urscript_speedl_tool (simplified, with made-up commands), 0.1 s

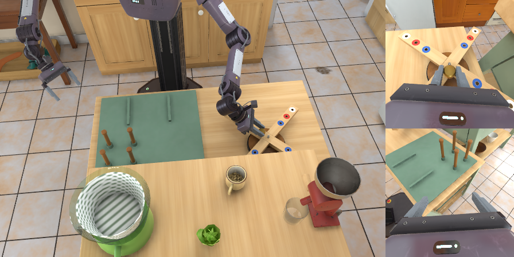R -595 1079 980, 55 71 -45, -58 -6 -81, 110. L 256 1154 795, 73 67 -13, -17 0 -99, 30. Camera 1268, -3 82 58, 100 3 0

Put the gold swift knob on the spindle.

right: speedl(in_tool([0.000, 0.000, 0.000, 0.00, 0.00, 0.00]), a=5)
right: rq_move(0)
left: speedl(in_tool([0.055, 0.001, 0.075, 0.03, 0.02, 0.03]), a=5)
left: rq_move(255)
